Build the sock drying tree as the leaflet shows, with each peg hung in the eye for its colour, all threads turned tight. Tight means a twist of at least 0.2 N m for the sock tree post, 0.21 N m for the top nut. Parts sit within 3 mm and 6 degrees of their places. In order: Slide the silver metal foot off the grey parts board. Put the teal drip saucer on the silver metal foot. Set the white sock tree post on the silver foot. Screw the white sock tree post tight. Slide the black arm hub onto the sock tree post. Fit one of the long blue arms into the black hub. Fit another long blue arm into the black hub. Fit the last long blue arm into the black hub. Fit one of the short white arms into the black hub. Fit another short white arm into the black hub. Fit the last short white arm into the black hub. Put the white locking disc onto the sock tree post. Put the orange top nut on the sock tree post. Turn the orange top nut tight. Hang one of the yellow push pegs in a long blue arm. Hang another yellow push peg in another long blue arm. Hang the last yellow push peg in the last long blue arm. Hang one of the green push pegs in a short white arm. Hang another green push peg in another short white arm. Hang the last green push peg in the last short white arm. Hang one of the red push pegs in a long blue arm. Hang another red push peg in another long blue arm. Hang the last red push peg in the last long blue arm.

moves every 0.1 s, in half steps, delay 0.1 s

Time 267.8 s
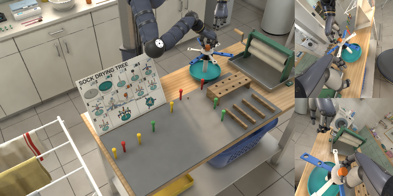C545 R569735584501600501599499511021t510530623i524563625m507569625r490543556l478542551e495686516 L591734635500600500522500597035t515478624i523428625m506428625r490460566l479461560e567691730

Rt513523492i498489496m499485494
Rt504507499i499497499m499495499
Rt500499500i500501500m499501500
Rt500498500i500502500m500502500
Rt500497500i500503500m500502500
Rt500495500i499504500m500503500
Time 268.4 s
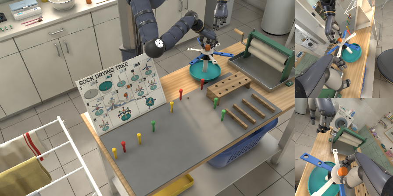C545 R568734584500600501600500510027t510528623i525567625m507573626r490543556l478542551e495686516 L590734635500600500522500597035t515478624i523428625m506428625r490460566l479461560e567691730

Rt502486501i500513500m500511499r500499502l500499501
Rt504487501i499515500m500514499r500498506l501498505
Ri499514499m500507499r500498505l501497505
Rt503496500i499504500m500499500r500497505l501498506
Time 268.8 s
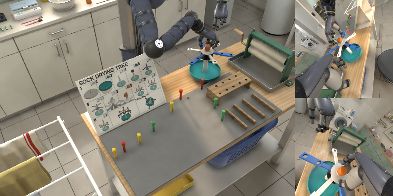C545 R568734583500600501600500509054t513515624i524582625m507585625r490541560l478540554e495686516 L590734635500600500522500597035t515478624i523428625m506428625r490460566l479461560e568691730

R500494502i500498500r500498503
R498468500r500499503l500501503
R495446494502496500500t501500500l500500502
R482448472504488500500
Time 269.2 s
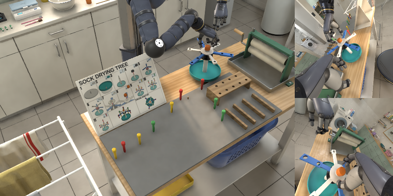C545 R568728583500600501599500510052t514513624i524581625m507581625r490539564l478539559e495683514 L590734635500600500522500597035t515478624i523428625m506428625r490460566l479461560e567691730

R466468449506480501500r500501501
R450500425510472503500r500501501e402426447
R439528410512466503500r500501501e389416454
R438538404512466503500
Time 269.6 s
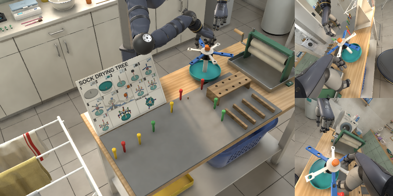C545 R558727569498600507595500530052t515513624i524580625m507581625r490540565l478539559e477669504 L590734635500600500522500597035t515478624i523428625m506428625r490460566l479461560e567691730

R440538405512468505500r500500501
R445536411512470505500
R449534415510470505500
R447534415508470505500
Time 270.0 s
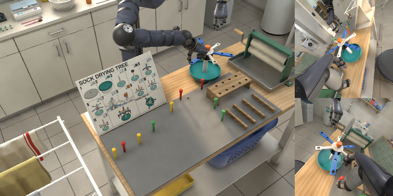C545 R546735550492599513586500551052t515513624i524580625m507581625r490540566l478539559e462657502 L590734635500600500522500597035t515478624i523428625m506428625r490460566l479461560e567691730

R441536413509468507500
R440538409509466507500
R440538407509464507500
R440540407509464507500
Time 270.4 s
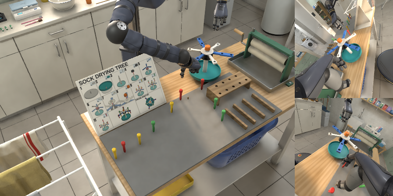C545 R532743530484597517572500570052t515513624i524580625m507581625r490540566l478539559e458656502 L590734635500600500522500597035t515478624i523428625m506428625r490460566l479461560e567691730

R440540407507464509500
R440540409505464510500
R441538411505466510500
R450536425503472508500e538526501
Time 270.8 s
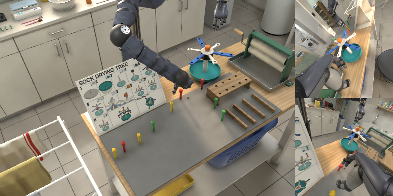C545 R519751510474595517552499586052t515513624i524580625m507581625r490540566l478539559e463662503 L590734635500600500522500597035t515478624i523428625m506428625r490460566l479461560e567691730

R466532451501480506500
R484524475500488504500
R495512492
hold
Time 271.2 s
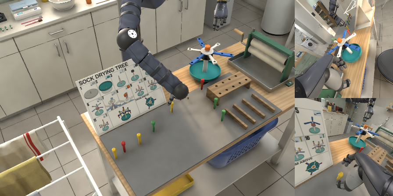C545 R514756503470594516543499590052t515513624i524580625m507581625r490540566l478539559e468665503 L590734635500600500522500597035t515478624i523428625m506428625r490460566l479461560e567691730

hold
hold
R500516500t500508500i500492500m500492500
R502530500498498502500t500512500i500488500m500488500
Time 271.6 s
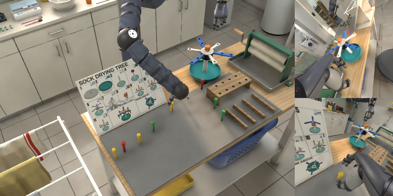C545 R514757503469594515543500590049t515515624i524579625m507579625r490540566l478539559e468666504 L590734635500600500522500597035t515478624i523428625m506428625r490460566l479461560e567691730

R502534502t500511500i500488500m500488500
R502528500t500510500i500488500m500488500
R500516500t500509500i500488500m500488500
Rt500510500i500495500m500495500
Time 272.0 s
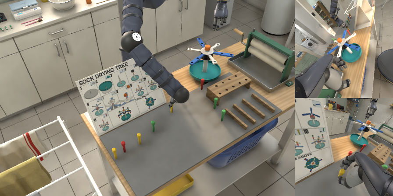C545 R514763503468594514543501590020t515528624i524563626m507563626r490540566l478539559e471670505 L590734635500600500522500597035t515478624i523428625m506428625r490460566l479461560e567691730

Rt500503500i500495500m500495500
Rt500499500i500498500m500498500
R500494500t500502499i499495499m499495499r500500499
R502470502t501509497i499495498m499495497r500500497l501501498
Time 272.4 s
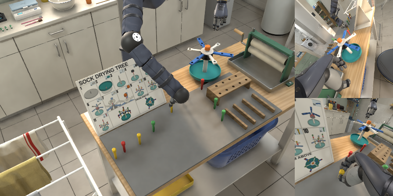C545 R514763503468594514543501591014t515530625i524559626m507559626r490540566l478539559e471669505 L590734635500600500522500597035t515478624i523428625m506428625r490460566l479461560e567691730

R507440507500500498500t501512496i499495498m499495497
R524418522m500496498r500500497l501501497
R543410542500498500500t501511497i499494498m500495498r500500497
R559420559502496500500r500500497l500500498e505472492
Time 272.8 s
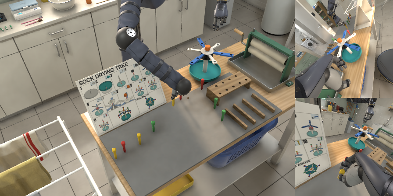C545 R519747508469594514542501591011t515532624i524558625m506559625r490540562l479540556e466662502 L590734635500600500522500597035t515478624i523428625m506428625r490460566l479461560e567691730

R572436570502494500500m500494498r500500497l500500498e520486496
R578444575502494500500r500500497l500500498e534498497
R578444575500494500500e544500498
R576446575500496500500r500501497l500501498
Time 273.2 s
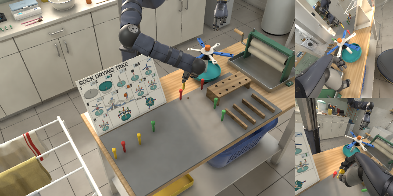C545 R535734523469594512538500593011t515532624i524558625m506559625r491540559l479540554e473660502 L590734635500600500522500597035t515478624i523428625m506428625r490460566l479461560e567691730

R576450577502496500500
R580456579502496500500
R584460579r499501499l500501498
R583468581
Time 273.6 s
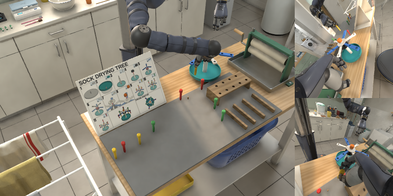C545 R552724540468594512535500594011t515532624i524558625m506558625r490541557l479541552e487662503 L590734635500600500522500597035t515478624i523428625m506428625r490460566l479461560e567691730

R583474581e582508521
R583480581t500511497r500502499e588508528
R585484584500502500500e587506534
R585490584500504500500
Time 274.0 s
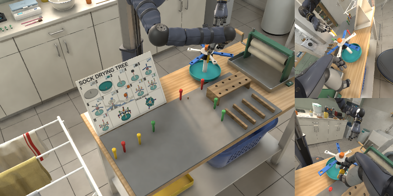C545 R571720558468594512536500593011t515532624i524558625m506559625r490543556l478542551e505664509 L590734635500600500522500597035t515478624i523428625m506428625r490460566l479461560e567691730

R585492582500504498500
R578494577500504498500
R567494566500504498500
R542506544
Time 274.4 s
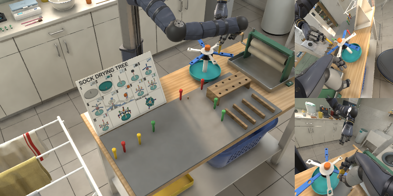C545 R588718574468594513538500592011t514532624i524558625m506559625r490543556l478542551e522666519 L590734635500600500522500597035t515478624i523428625m506428625r490460566l479461560e567691730

R520518522
R505516506e509500507
hold
R500500498
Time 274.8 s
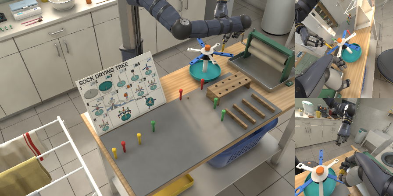C545 R590721577469594513539500592011t514532624i524558625m506559625r490543556l478542551e525666522 L590734635500600500522500597035t515478624i523428625m506428625r490460566l479461560e567691730

hold
hold
Re496520506
Re493542513
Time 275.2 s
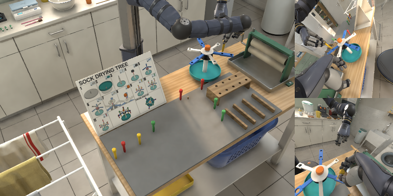C545 R591721577469594514539500592011t514532624i524558625m506559625r490543556l478542551e525668522 L590734635500600500522500597035t515478624i523428625m506428625r490460566l479461560e567691730

Re492550519
Re492548523
Re494548528
Re495548530
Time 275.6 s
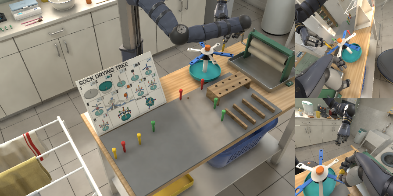C545 R591721577469594514539499592011t514532624i524558625m506559625r490543556l478542551e523679527 L590734635500600500522500597035t515478624i523428625m506428625r490460566l479461560e567691730

Re497546532
Re499542536
Re501540540
Re502540542
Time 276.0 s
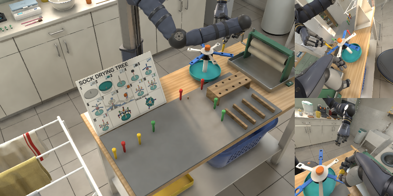C545 R591721577469594514539499592011t514532624i524558625m506559625r490543556l478542551e523688535 L590734635500600500522500597035t515478624i523428625m506428625r490460566l479461560e567691730

Re503534540
hold
hold
hold
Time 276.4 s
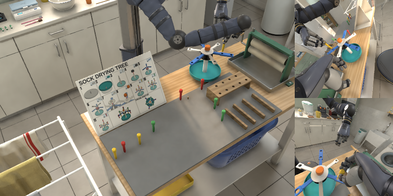C545 R591721577469594514539500592011t514532624i524558625m506559625r490543556l478542551e523692540 L590734635500600500522500597035t515478624i523428625m506428625r490460566l479461560e567691730

R496500498498500496500
R496502500497500494500
R496508500
R498512500498500498500
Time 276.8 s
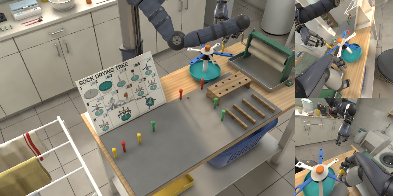C545 R590722577472595512539500592011t514532624i524558625m506559625r490543556l478542551e522693539 L590734635500600500522500597035t515478624i523428625m506428625r490460566l479461560e567691730

R500514500
R500512502
R500512502
R500510500
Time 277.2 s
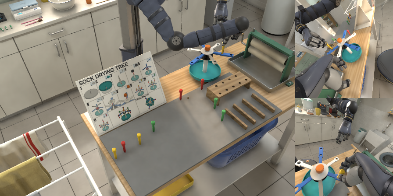C545 R590724577472595512539500592011t514532624i524558625m506559625r490543556l478542551e521694540 L590734635500600500522500597035t515478624i523428625m506428625r490460566l479461560e567691730

R500506500
Rt502511497
hold
hold
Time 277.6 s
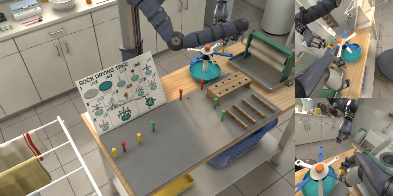C545 R590725577472595512539500592011t515532624i524558625m506558625r490543556l478542551e521694540 L590734635500600500522500597035t515478624i523428625m506428625r490460566l479461560e567691730

R500518500
R500540502502500498500
R498552502
R500552500
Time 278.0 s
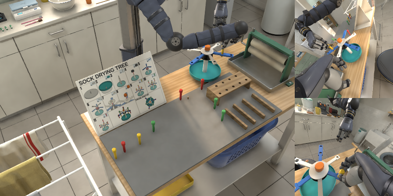C545 R590732577473595513539499592011t515532624i524558625m506558625r490543556l478542551e520696541 L590734635500600500522500597035t515478624i523428625m506428625r490460566l479461560e567691730

R500544500
R500530500
R500514500
hold
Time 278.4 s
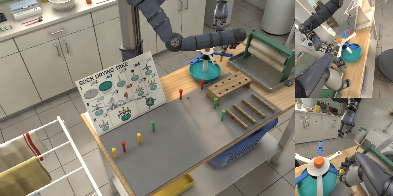C545 R590739577473595513539499592011t515532624i524558625m506558625r490543556l478542551e519698543 L590734635500600500522500597035t515478624i523428625m506428625r490460566l479461560e567691730

hold
hold
Rt500509498i499496499m500495498
R500500500t500503499i500499499m500498499
Rt500499500i500501500m500501500
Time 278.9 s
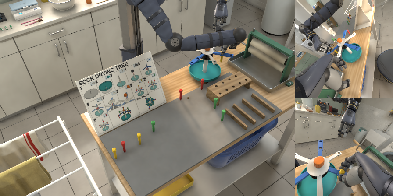C545 R590739577473595513539499592012t515531624i524558625m507558625r490543556l478542551e519698543 L590734635500600500522500597035t515478624i523428625m506428625r490460566l479461560e567691730

R498498500t500498500i500502500m500502500
Rt500497500i500503500m500504500
R498496498t500496500i500504500m500505500
R496476496500502500500t500490500i500513500m500513500r500499502l500499501
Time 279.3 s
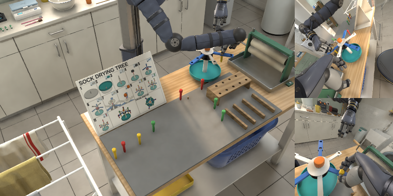C545 R590739577473595513539499592019t515528624i524561625m507562625r490543556l478542551e519698542 L590734635500600500522500597035t515478624i523428625m506428625r490460566l479461560e567691730

R489456489500504500500t500484500i500519500m500518500r500498506l500498505
R467462465500510498500t500488500r500499505l500498504
R443480441498518496500r500499503l501499506
R424492421498524496500r500498504
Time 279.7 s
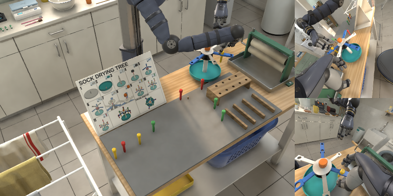C545 R584732570475596514546499589050t515514624i524579625m507579625r490541561l478540555e510699536 L591734635500600500522500597035t515478624i523428625m506428625r490460566l479461560e567691730

R415496412498528496500l501500504
R411498410496528496500r500499503l500500502
R413498410496528496500r500500502
R415498412496528496500
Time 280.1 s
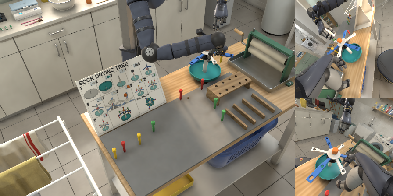C545 R565731551482597516564499577052t515513624i524580625m507580625r490539565l479539559e484699525 L590734635500600500522500597035t515478624i523428625m506428625r490460566l479461560e567691730

R415500412494528497500r500501501e382478474
R413502412494528497500e385472482
R413502410496526498500
R413506410496526498500
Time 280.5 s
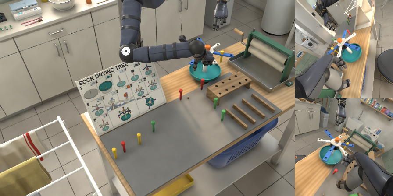C545 R547731532489598516578499562052t515513624i524580625m507580625r490540566l478539559e459693520 L590734635500600500522500597035t515478624i523428625m506428625r490460566l479461560e567691730

R415510412494526497500
R415512414494526497500
R415514414494526497500e422478523
R415518412494526499500e435490531
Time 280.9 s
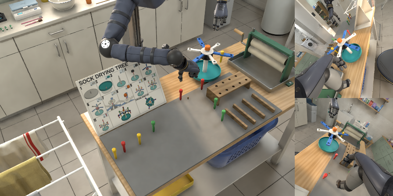C545 R529733513494599514589499546052t515513624i524580625m507580625r490540566l478539559e439685523 L590734635500600500522500597035t515478624i523428625m506428625r490460566l479461560e567691730

R415524414494526499500
R417526415494524499500
R417530415494524499500
R417532415494524499500
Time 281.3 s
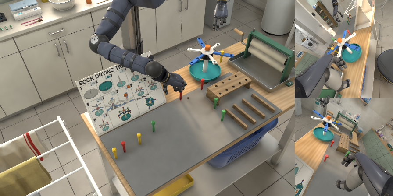C545 R511738494498599510596499528052t515513624i524580625m507580625r490540566l478539559e429685529 L590734635500600500522500597035t515478624i523428625m506428625r490460566l479461560e567691730

R417534417494524501500
R417534417492522501500
R417536417492522501500
R419536417494524501500
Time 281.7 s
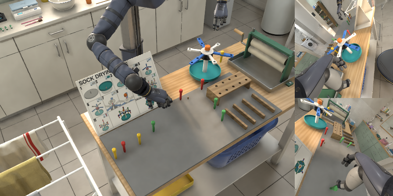C545 R492745476500600506599500511052t515513624i524580625m507580625r490540566l478539559e427686532 L590734635500600500522500597035t515478624i523428625m506428625r490460566l479461560e567691730

R421536415494524501500
R423534417494522501500
R428534426494520501500
R448532445496516502500
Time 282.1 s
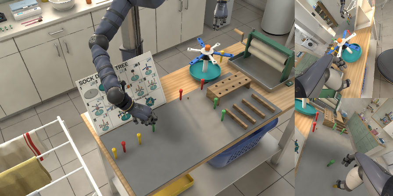C545 R475752459500600502600500495052t515513624i524580625m507580625r490540566l478539559e431686529 L590734635500600500522500597035t515478624i523428625m506428625r490460566l479461560e567691730

R469528467496510502500
R487518487
hold
hold
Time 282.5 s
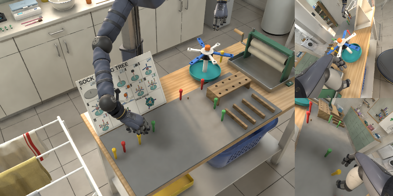C545 R471756454500600500600500490052t515513624i524580625m507580625r490540566l478539559e434687527 L590734635500600500522500597035t515478624i523428625m506428625r490460566l479461560e567691730

R502500500500500500500
hold
hold
hold
